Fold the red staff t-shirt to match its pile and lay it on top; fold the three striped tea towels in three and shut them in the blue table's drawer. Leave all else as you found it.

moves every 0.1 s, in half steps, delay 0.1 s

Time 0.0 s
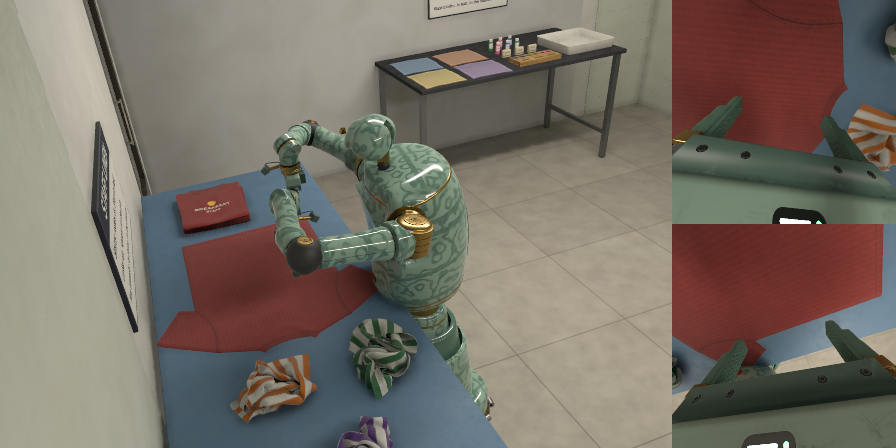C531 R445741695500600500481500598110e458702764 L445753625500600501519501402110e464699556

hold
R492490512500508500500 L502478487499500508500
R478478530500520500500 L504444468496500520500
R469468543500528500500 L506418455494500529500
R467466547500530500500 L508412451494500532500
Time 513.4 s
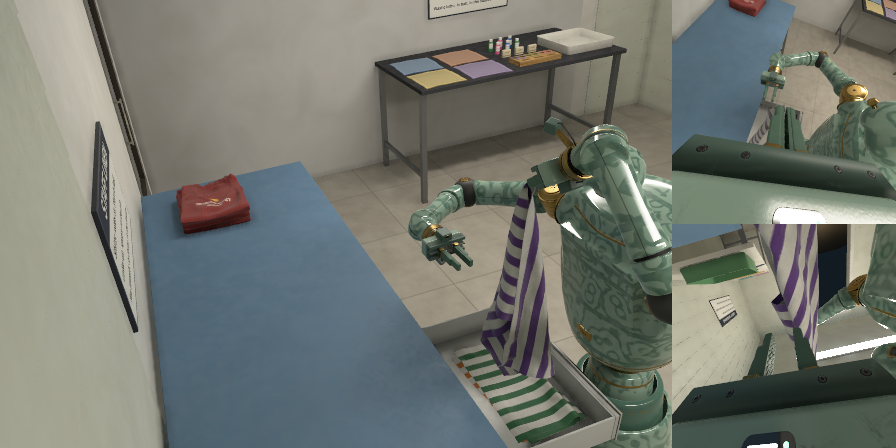C531 R566723567540504409592500540026e586729675 L593647531469562572592500540002e636672460

R502502485500498500500 L503498500500522500500
R502502485500498500500 L503500500500522500500
L503500500500514500500
R500500497
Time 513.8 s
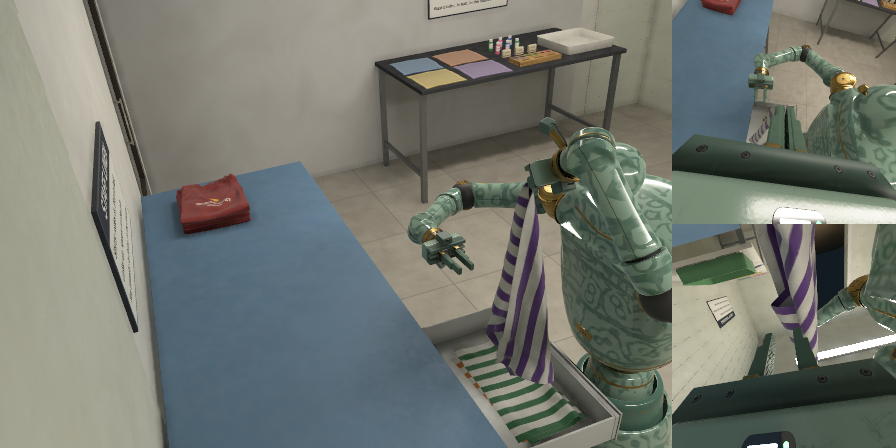C531 R566724564542504409591500542026e584730673 L593647531481562576597500524002e634672462

hold
hold
hold
hold
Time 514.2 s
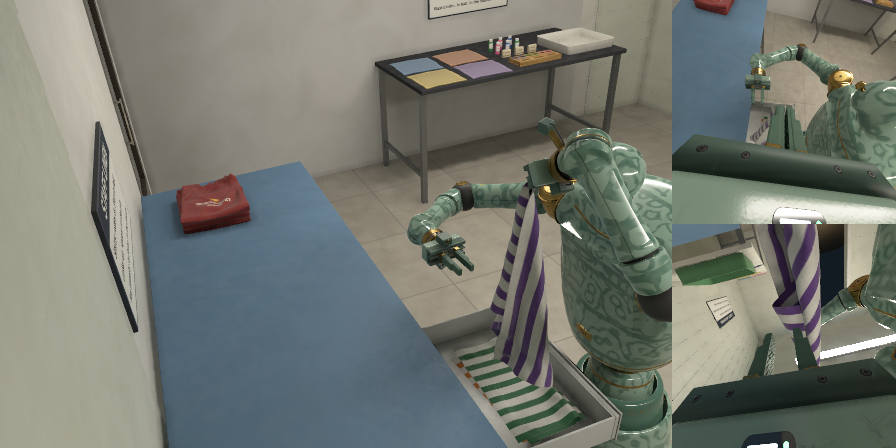C531 R566724563542504409591500542026e584731672 L593647531483562577597500522002e634672462

hold
hold
hold
hold
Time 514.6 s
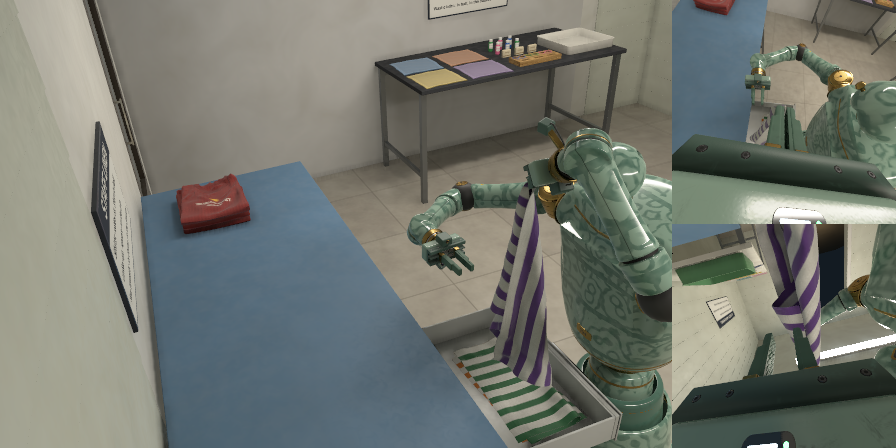C531 R566724563542504409591500542026e584731672 L593647531482562577597500522002e634672462

hold
hold
hold
hold
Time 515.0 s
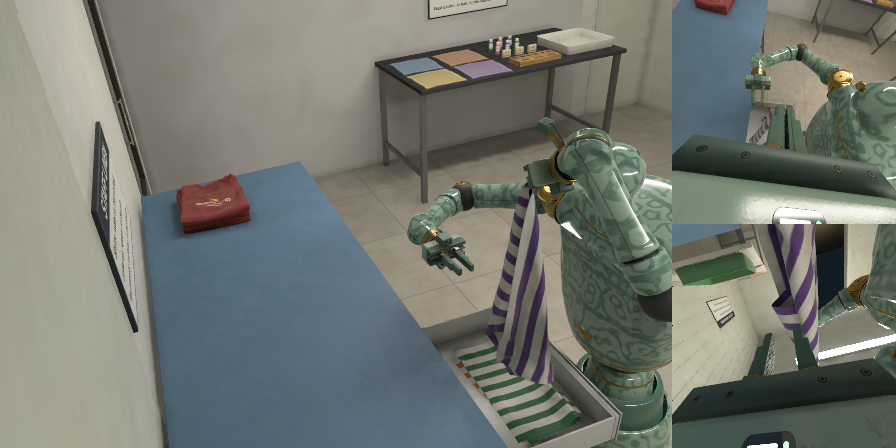C531 R566724563542504409591500542026e584731672 L593647531482562577597500522002e634672462

hold
hold
hold
hold
hold
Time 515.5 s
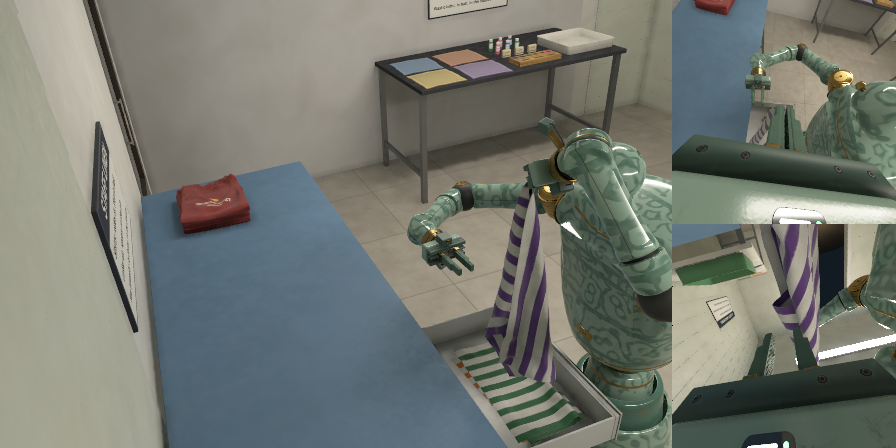C531 R566724563542504409591500542026e584731672 L593647531482562577597500522002e634672462

hold
hold
hold
hold
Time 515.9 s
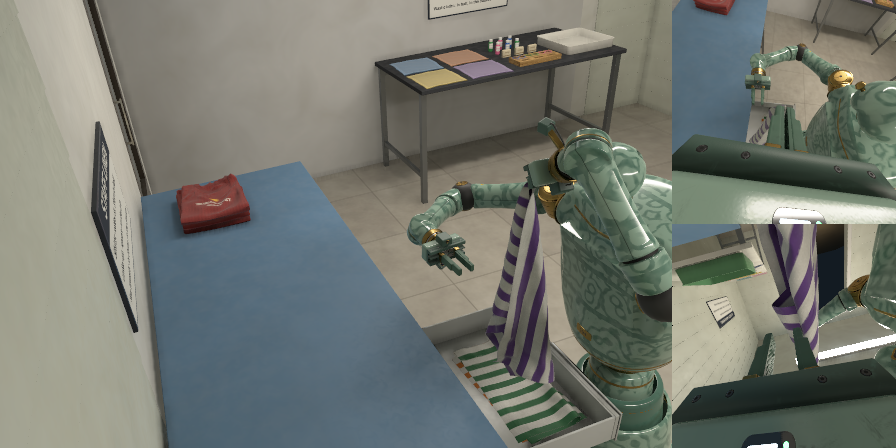C531 R566724563542504409591500542026e584731672 L593647531482562577597500522002e634672462

hold
hold
hold
hold
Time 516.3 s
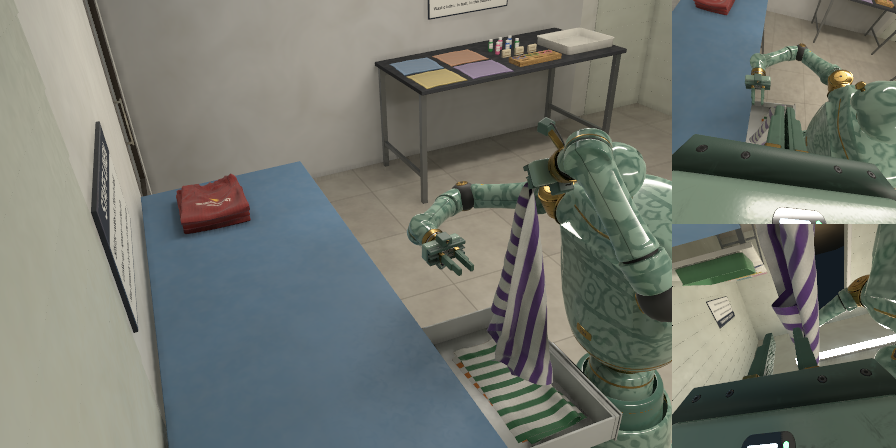C531 R566724563542504409591500542026e584731672 L593647531482562577597500522002e634672462

hold
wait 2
R501502502 L510498475500486500500
R501508502 L516498449500472500500
R500510500 L520496435500464500500
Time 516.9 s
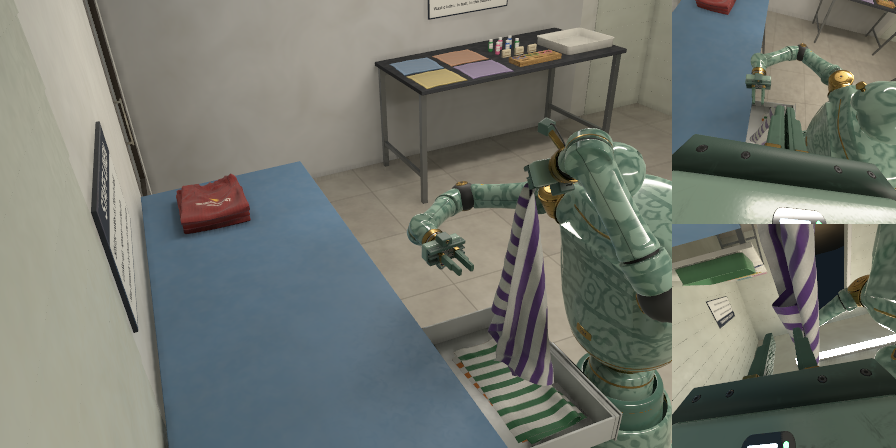C531 R566724564542504409591500542026e584731672 L593647530480562576597500526002e635672461

R500510500500502500500 L520498435500464500500
R498510501 L518498439500464500500
R500510503500502500500 L518498439498462501500
R501508502 L520496435498462501500
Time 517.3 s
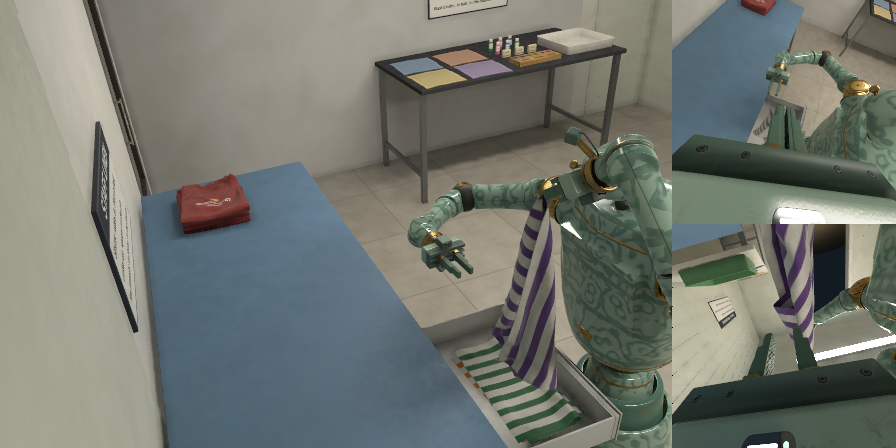C531 R566727564541504409591500541026e584732672 L597646516461561569587499550002e646674451

R500508503 L520496435500464500500
R498510501500502500500 L520498435500464500500
R498512501 L520498435499464498500
R500510503 L521498436499464498500
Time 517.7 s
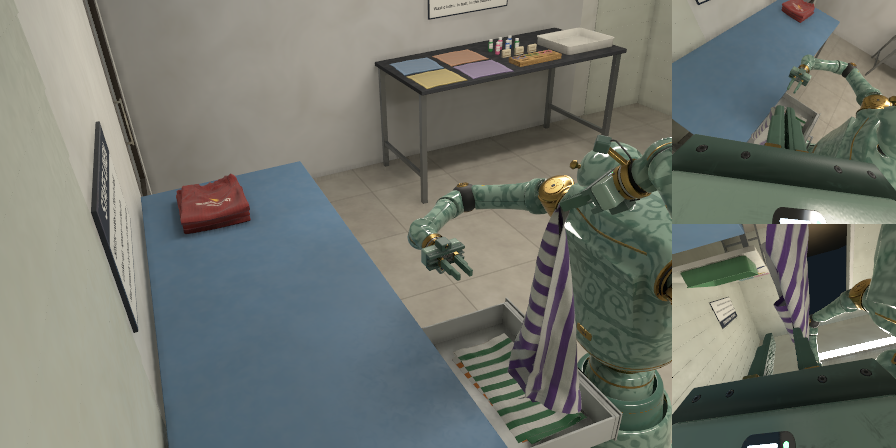C531 R566729564540504408592500540026e585732673 L601646502443561556570500571002e657675446

R500510503 L521498436499464498500
R500516503500502500500 L520512438497464500500
R498520501500504500500 L518524439499466498500
R498522504 L518530439497468497500
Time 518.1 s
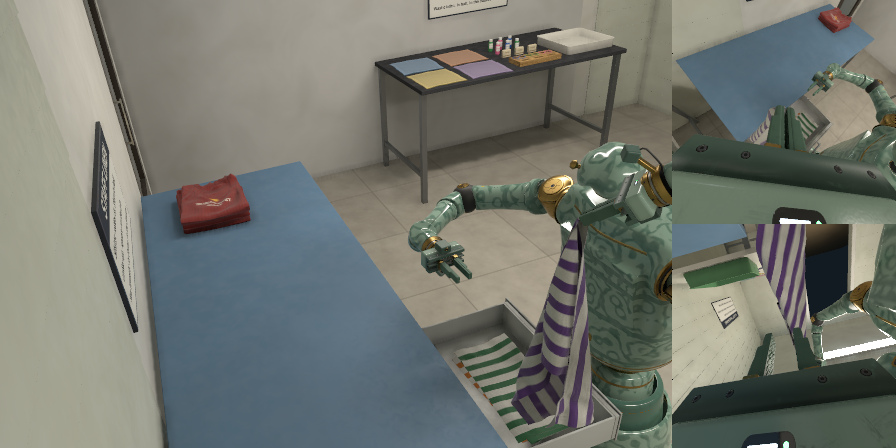C531 R565732564539504408592500539026e585734673 L605647489431562539549500587002e667676442

R498522504500502500500 L518530439497470497500
R498524504500504500500 L518530442497468497500
R497522503 L518530444499470496500
R498522504500504500500 L512538468499482498500
